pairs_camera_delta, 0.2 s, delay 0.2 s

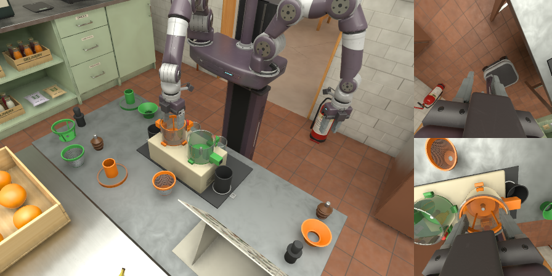R -138 -64 1073, -4 72 69, -78 -45 43, 71. L 508 -37 1105, -4 73 68, -100 3 -9, 42. Base. Camera 903, 4 -73 -68

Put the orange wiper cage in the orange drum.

R: position x=+0 y=+5 z=+5 rotation rx=-0.1 ry=+0.0 rz=+0.0 grip=+8 | L: position x=+0 y=+0 z=+0 | base forward=+0 left=+0 turn_left=+0.0
